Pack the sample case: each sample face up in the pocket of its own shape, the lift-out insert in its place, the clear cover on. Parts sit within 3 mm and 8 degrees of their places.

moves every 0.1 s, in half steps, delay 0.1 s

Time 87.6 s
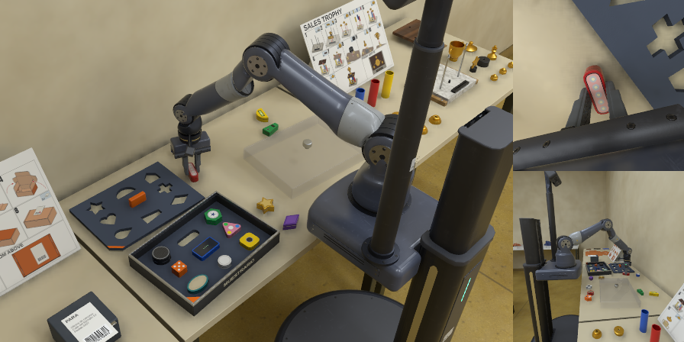C541 R460809600499600500407499463024e514691571

R503452494500508500500
R504432467501522501500
R504424438500534500500
R505438408500544500500
R506462390499550499500
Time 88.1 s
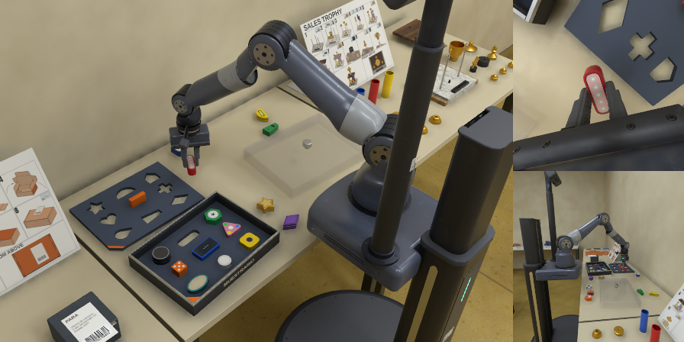C541 R460793587498600501401499486024e518677562

R508480380499552499500
R508488380500554500500
R508494380500554500500
R508498380500552500500
R508502382499550501500
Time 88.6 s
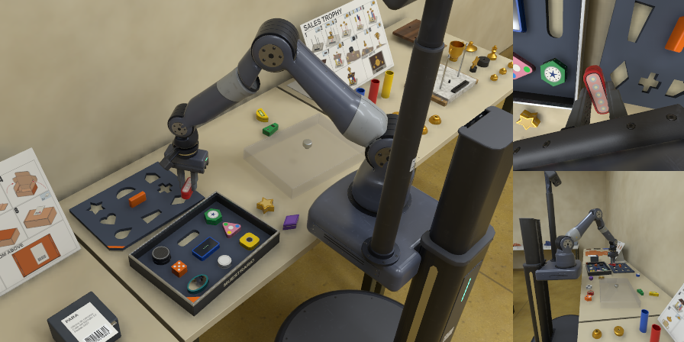C541 R461791554499600501406499535024e518669544

R509506389497546500500
R508510408497538500500
R506514425500530500500
R503518450500520500500
R502518469499512501500
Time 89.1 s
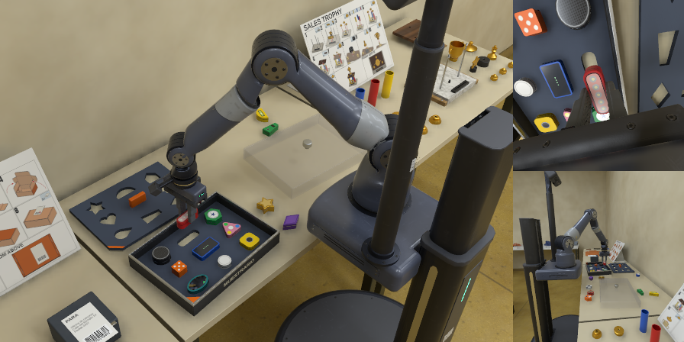C541 R463794531499600501422499563024e517670531

R501510487499506501500
hold
hold
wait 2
R501512501
R501524501499502499500
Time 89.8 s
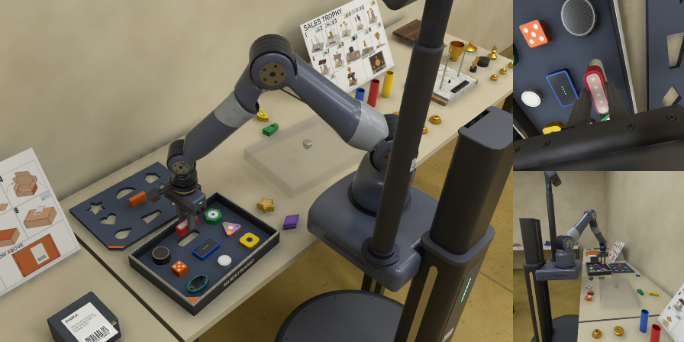C541 R463797529499600500424499565024e515671530

R501536501
R501540501
R503538500
R503526500
R503518500
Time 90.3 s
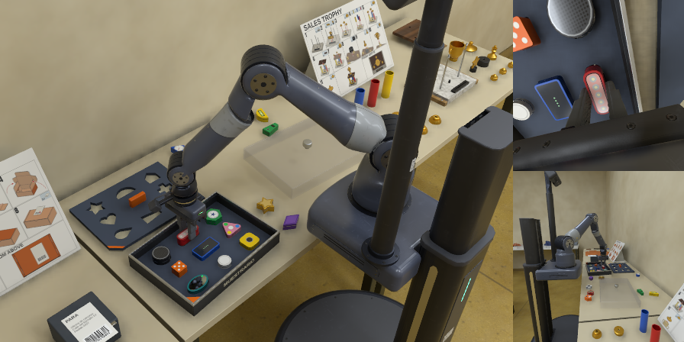C541 R463807529500600500425500566024e511678530

R501512501
R501506501
hold
hold
R501500501500500500510
R501500501500500500509
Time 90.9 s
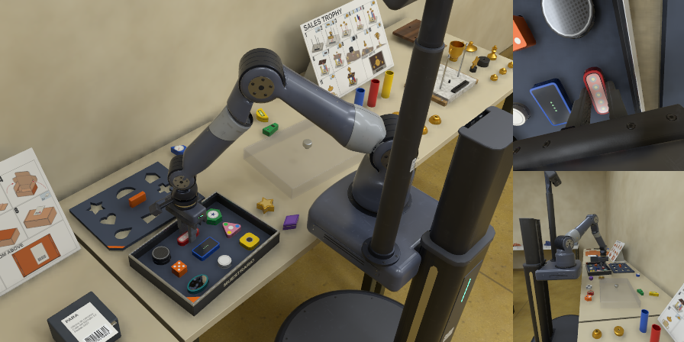C541 R463808530500600500425500566026e510679530

hold
hold
R501486499
R501464499
R490442510
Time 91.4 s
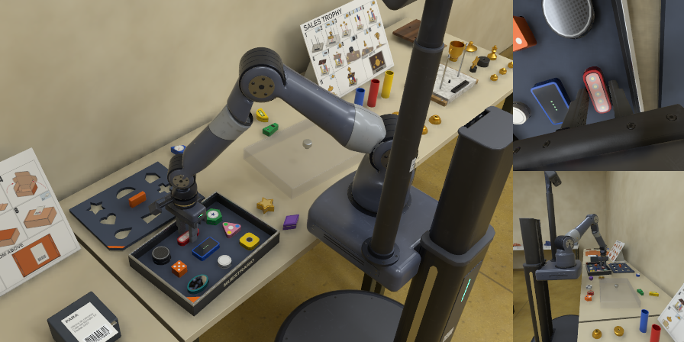C541 R462805529500600500425500566033e512677530

R471428527501502501500
R446436548500504500500
R425458566500504500500
R412482577500506500500
R408494581500506500500
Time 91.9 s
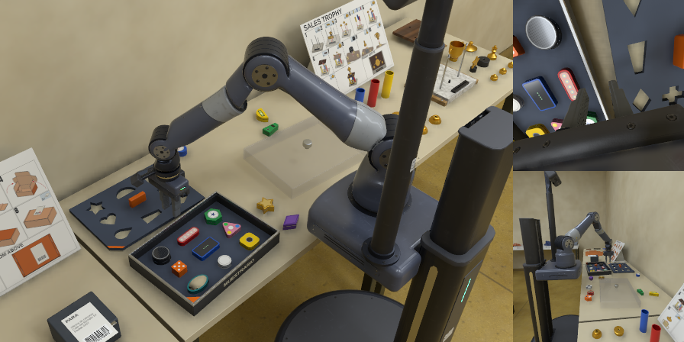C541 R446792543499600500427500568033e511678538

R410500579500504500500
R412504577501504501500
R425506564500504503500
R447508546500504503500
R469506526
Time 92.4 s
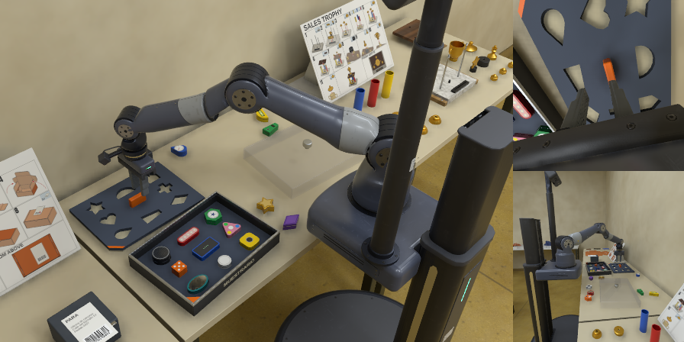C541 R425793562500600500430500571033e502702547

R487502510
hold
hold
R503498500
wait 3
R503496500
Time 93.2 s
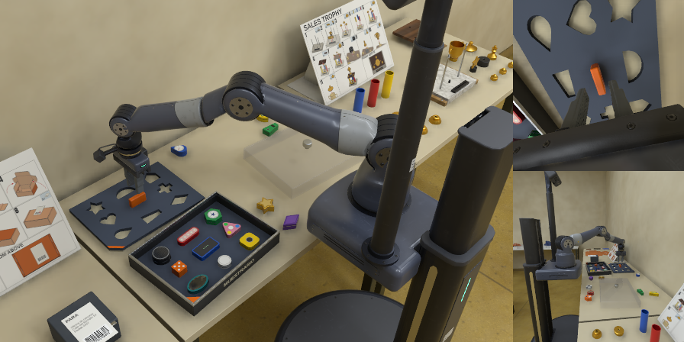C541 R424794563499600500430499571033e502705548

hold
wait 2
R503518500
R504536501
R504548501
R503548500
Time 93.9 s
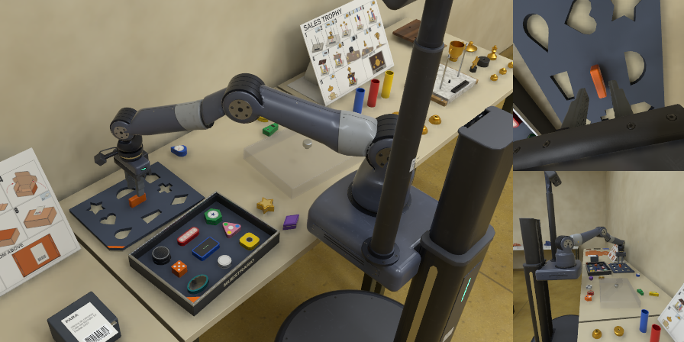C541 R424799563499600500430499571033e501709548

R503542500
R501528499
R500512500
R503504500
hold
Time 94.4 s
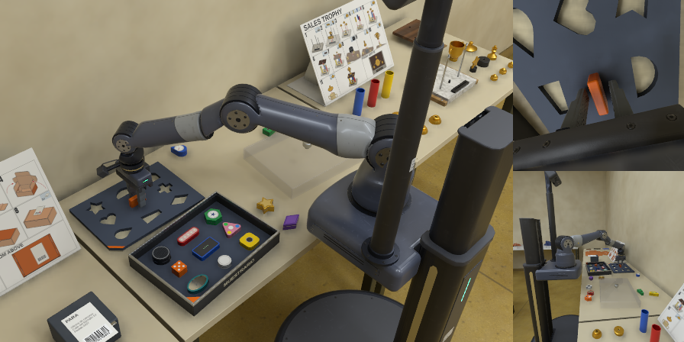C541 R424808563499600500430499571033e500714548

hold
R503496500500500500467
hold
hold
hold
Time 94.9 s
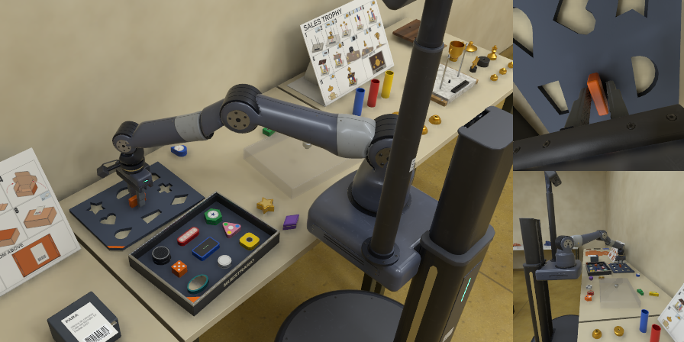C541 R424808563499600500430499571017e500714548

hold
hold
R503494500
R503474500
R504448499
R514422488
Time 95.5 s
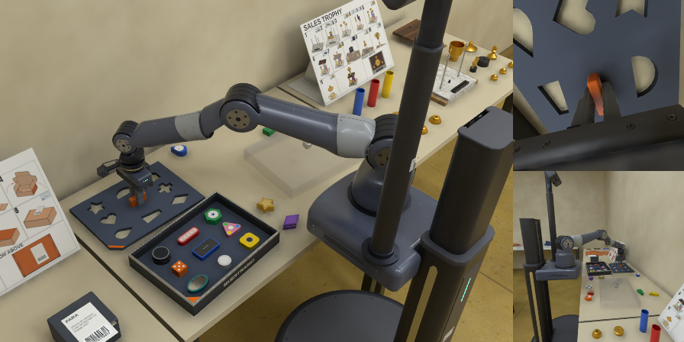C541 R424805563499600500430499571014e501710548

R532412473
R560432449500498500500
R585464429
R597484419501496499500
R598490419501494499500
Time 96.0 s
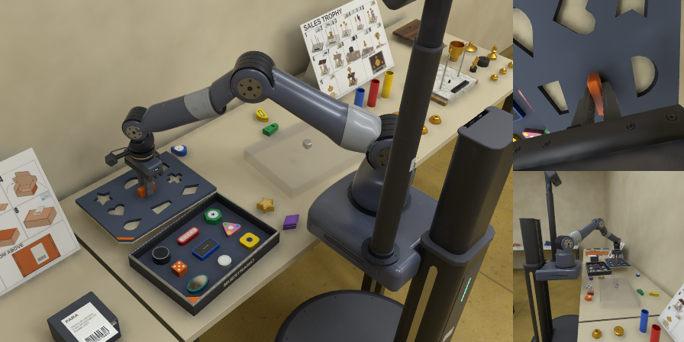C541 R438790551498600500429499570014e510681540

R599494420499494499500
R599496420499494499500
R595500422499494499500
R589504425499494499500
R577508438
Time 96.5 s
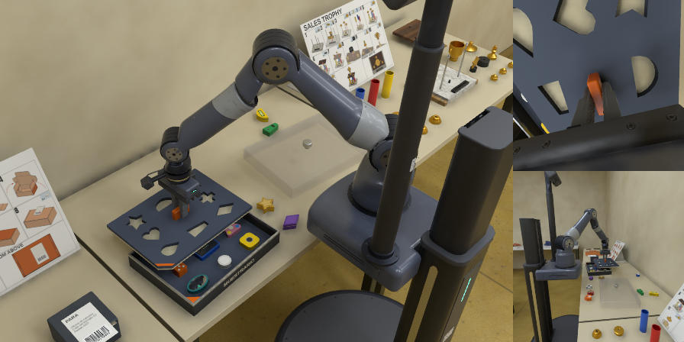C541 R463790529499600500425499566014e520666529

R564512451
R543516467
R526516478
R511510491
R504502499
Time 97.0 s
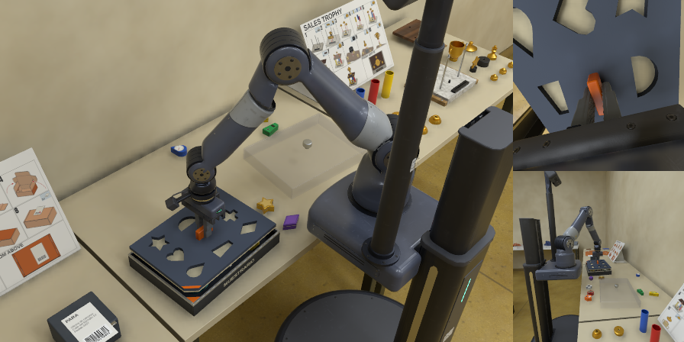C541 R476794518499600500424500565014e522664524

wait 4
R501498501
hold
hold
hold
R501498501501498501500
R503500500
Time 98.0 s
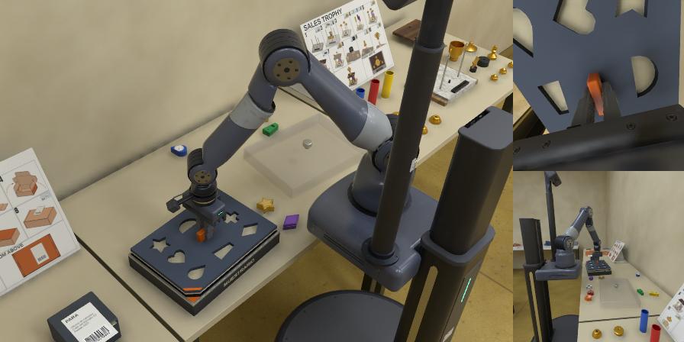C541 R476794519499600500424499565014e522664524

R501506499
R501510499
R501512501
R501512501500500500500
hold
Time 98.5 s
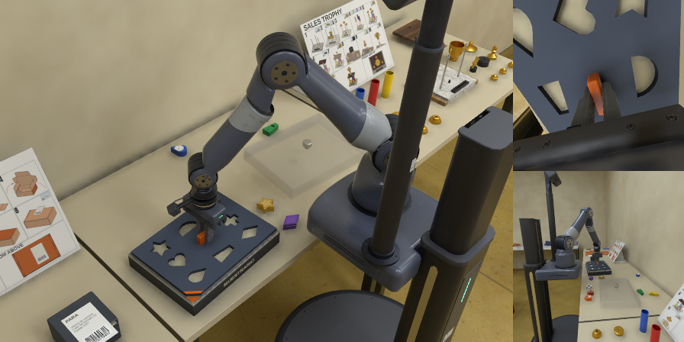C541 R476798518499600500424499565014e520666523

hold
hold
R503500500500500500540
R503500500500500500540
R501500501500500500540
R501498501500500500540
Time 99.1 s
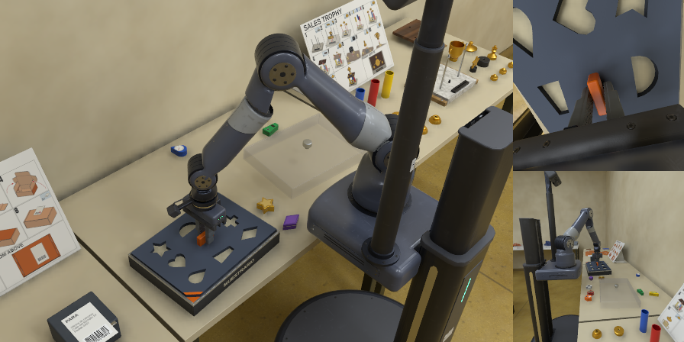C541 R476798518499600500424499565028e520667523

R501498501500500500533
hold
hold
hold
hold
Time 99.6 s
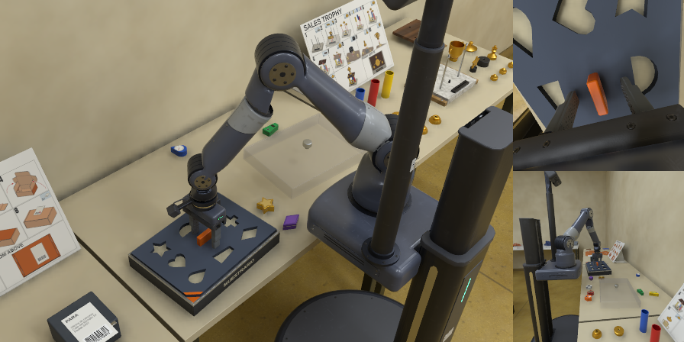C541 R476798518499600500424499565066e520667523

hold
R503494500
R503476500
R506454506500498500500
R526444531500488500500
R552446558500476500500
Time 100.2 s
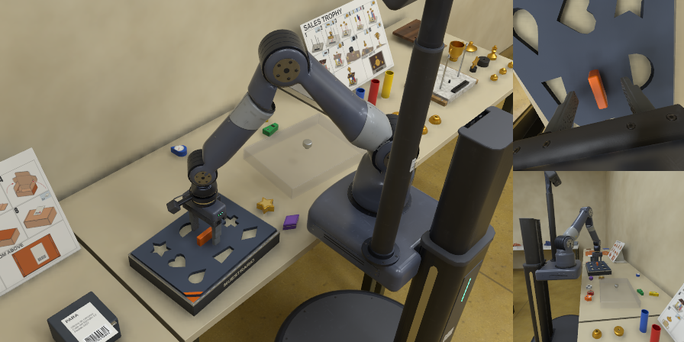C541 R476791519499600500423499563066e525661525

R571462579500466500500
R578480589500462500500
R582494593500458500500
R584500595500456500500
R582512593500456500500
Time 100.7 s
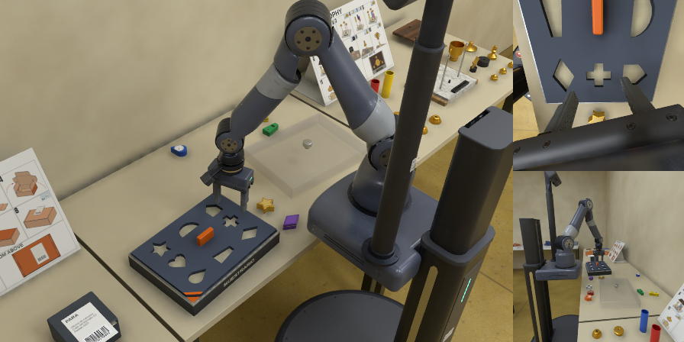C541 R496785542499600500406499534066e537651539

R581526592501456499500
R572550581501460499500
R558568564501464499500
R536570540501472499500
R519558518500482500500
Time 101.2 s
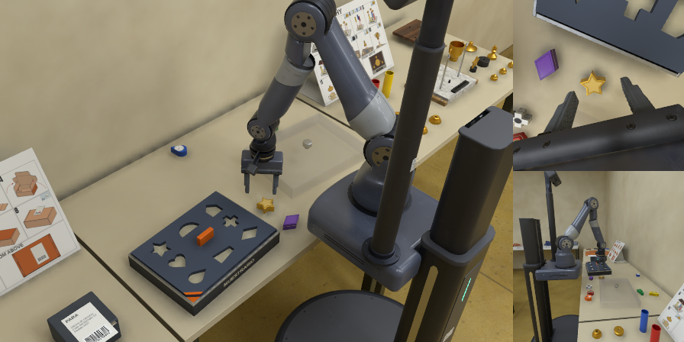C541 R514797563499600500400499498066e533658556

R506532506501492501500
R501510501
hold
hold
R501508501500500500500
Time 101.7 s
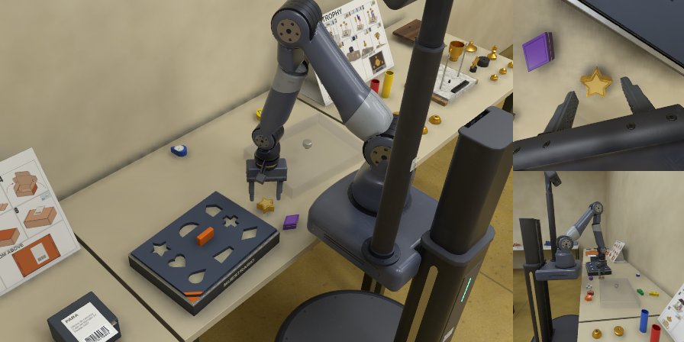C541 R515803564499600500400499492066e530661558

R500518503
R500524503
R501524499
R501520499
R503514500
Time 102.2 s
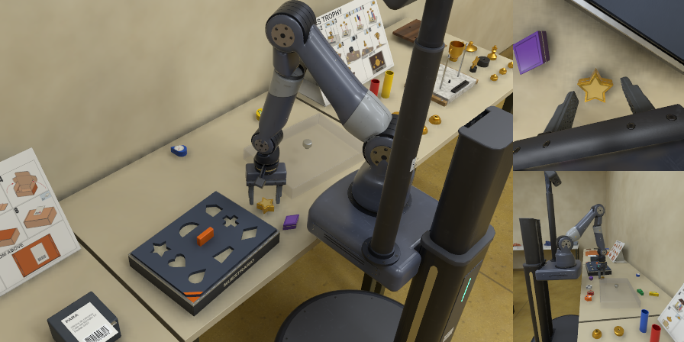C541 R515808564499600500400499492066e526666560

R501506501
hold
hold
hold
R503500500500500500460
R503500500500500500460
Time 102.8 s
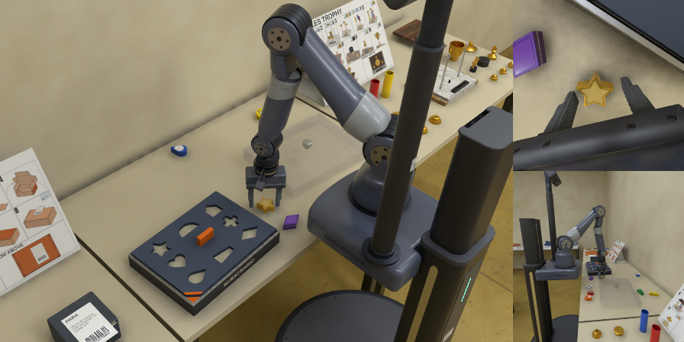C541 R515810565499600500400499492065e525667560

R501500499500500500460
R500498500500500500460
R501498501500500500490
R501498501500500500490
R501486499500496500490
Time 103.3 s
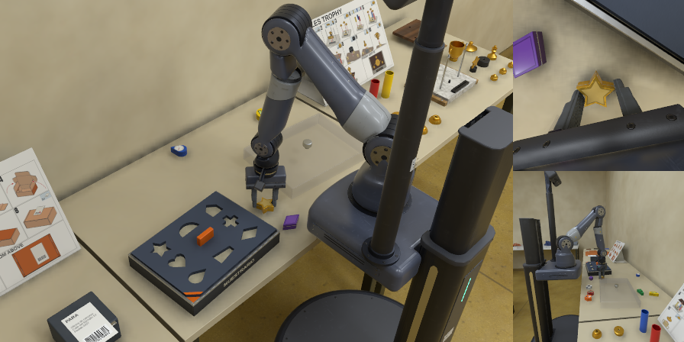C541 R515810565499600500400499492047e525667560

R501464499500490500500
R494438494500478500500
R481412485499464501500
R463404470500454500500
R443416453500448500500
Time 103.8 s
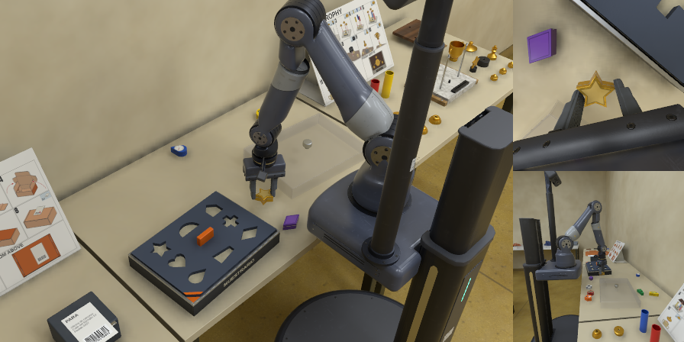C541 R512794562499600500404499472046e537653551

R424436438500444500500
R414458431499440501500
R410478427499440501500
R405492425499438501500
R405498425500438500500
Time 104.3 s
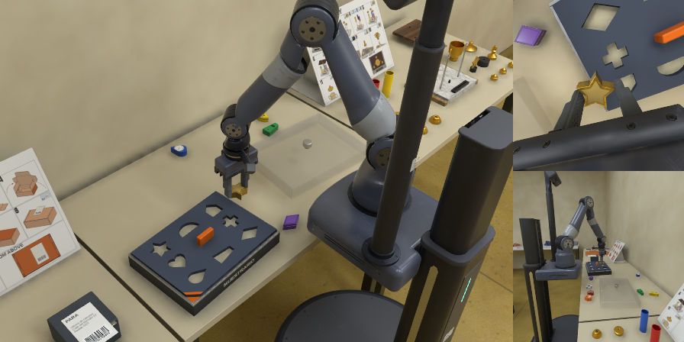C541 R490782544499600500433500426046e535652537

R405500423500438500500
R407502424499438501500
R407504424499440501500
R410510427499444501500
R411518428499448501500
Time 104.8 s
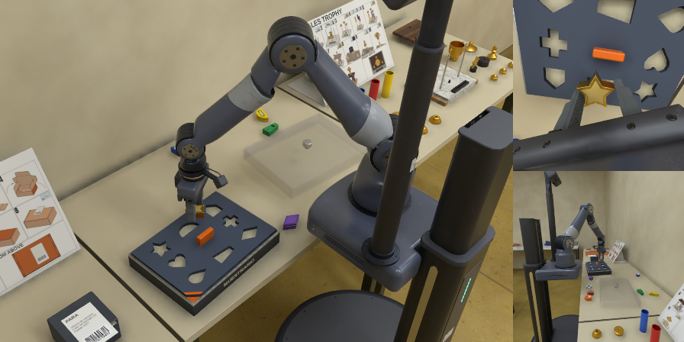C541 R464782523499600500485500401046e522664526

R422528439499454501500
R444540454500464500500
R464542471500474500500
R483538486499482501500
R496526496499490501500
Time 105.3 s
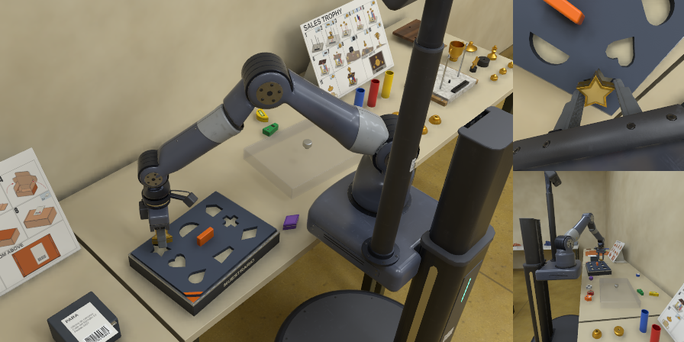C541 R447792510500600500520500402046e511679519

hold
hold
hold
R501498501
R501500501
R501502501501500501500
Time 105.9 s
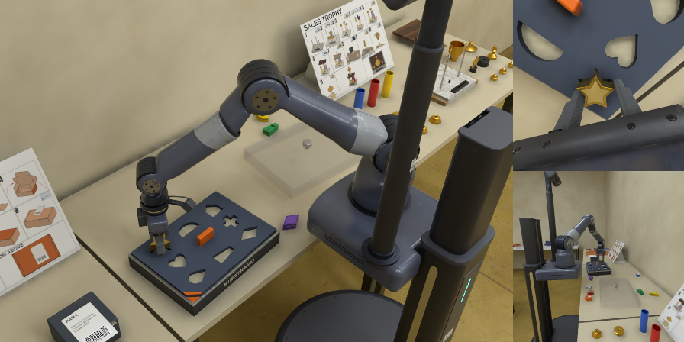C541 R447794510499600500523500403046e511680519

R501506501
R503512500
R501516501
R501516501
R501510501
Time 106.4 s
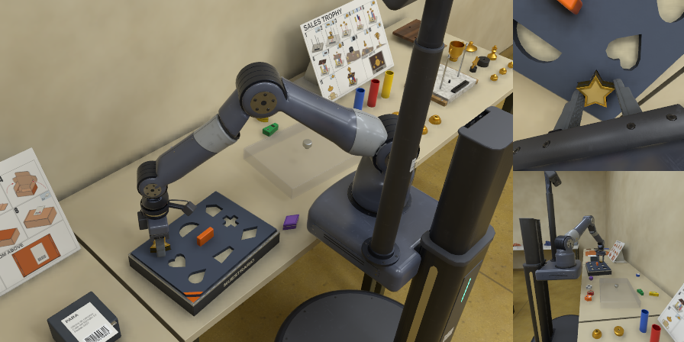C541 R447798510499600500523500403046e510682519

hold
hold
R503500500500500500528
hold
hold
hold
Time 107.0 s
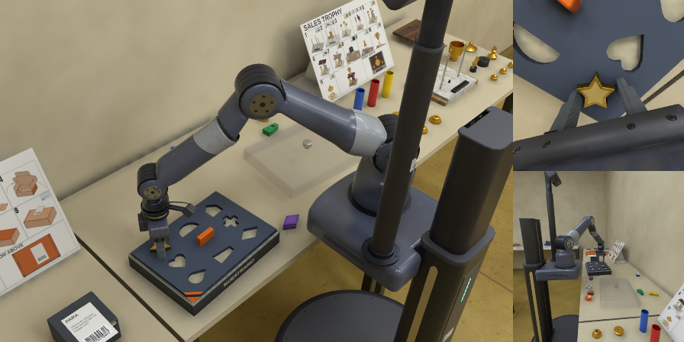C541 R447799510499600500523500403063e509683519

hold
hold
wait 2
R501494501
R503476506
R510458515500502500500
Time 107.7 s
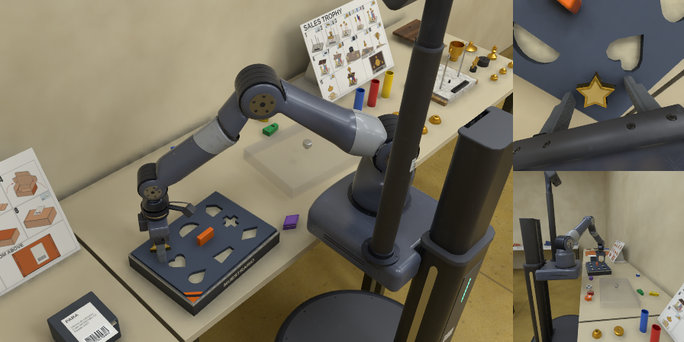C541 R447798510499600500523500403074e510681519

R528456549500508500500
R545466585500514500500
R554478605500518500500
R557488608500518500500
R559496609500518500500
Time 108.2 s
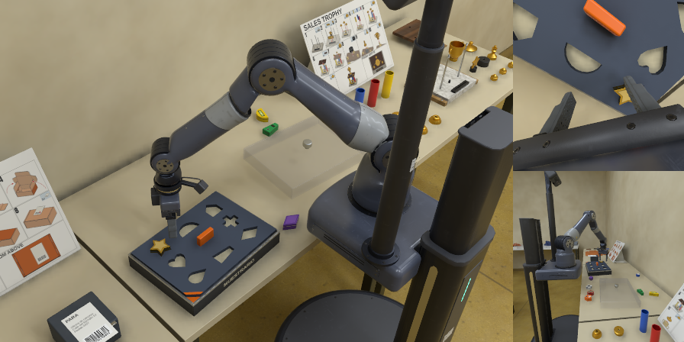C541 R457789529499600500512500401074e517669532

R559498612500520500500
R559498612500522500500
R559498612501522499500
R557498611501520499500
R559498612500522500500
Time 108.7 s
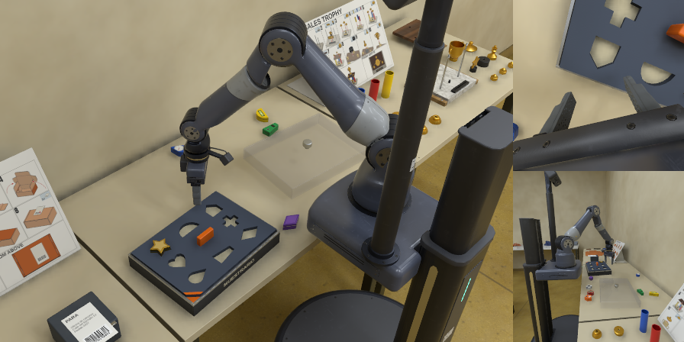C541 R472789560499600500493500400074e524664549

R559498612500522500500
R560498611503522500500
R559500609501522499500
R557500611500524500500
R559500612500524500500
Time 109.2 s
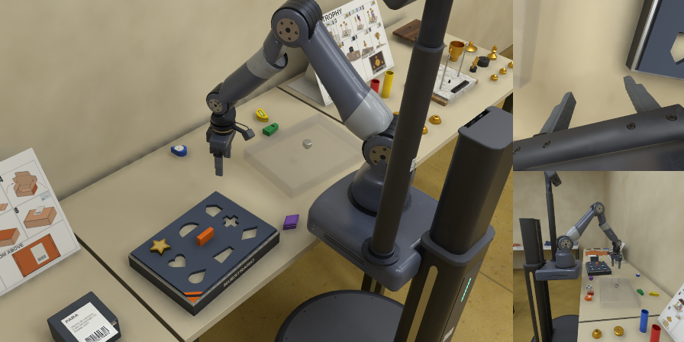C541 R488789590499600500472500404074e533663566

R559498609501522499500
R557498611501522499500
R556498612503522500500
R557500611503520500500
R559500609500520500500
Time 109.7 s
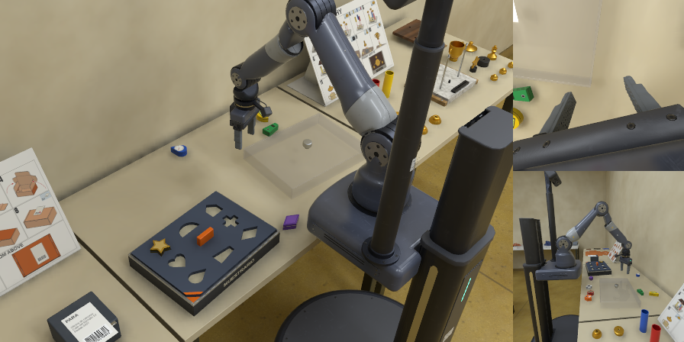C541 R503789621499600501453500412074e542666583

R557502611500520500500
R557506611501518499500
R556514606501518499500
R550522595500516500500
R537530569501512501500
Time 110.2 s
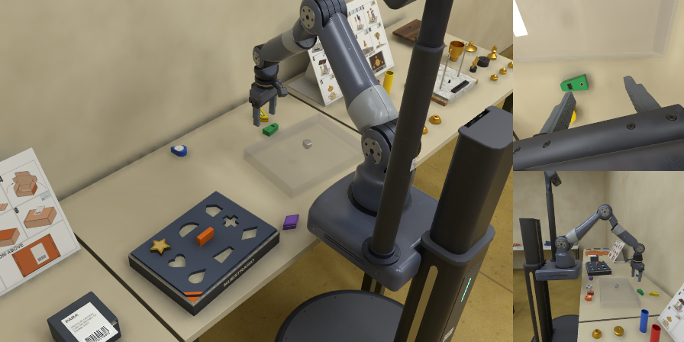C541 R519792651500600500438500422074e551677598

R522532541503508500500
R509520514
R503506503
hold
hold
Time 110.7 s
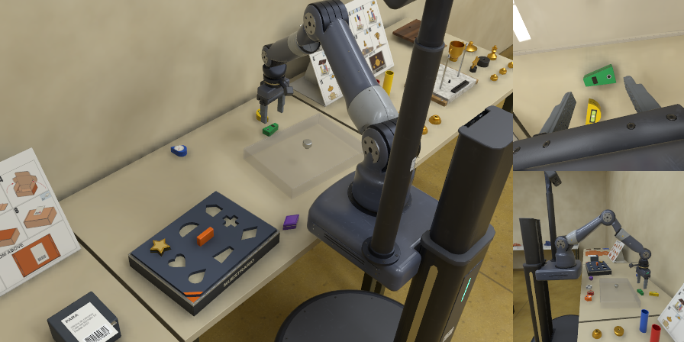C541 R523797659500600501434501425074e552682602

hold
hold
R500498497
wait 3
R500514497500502500500
R500532497
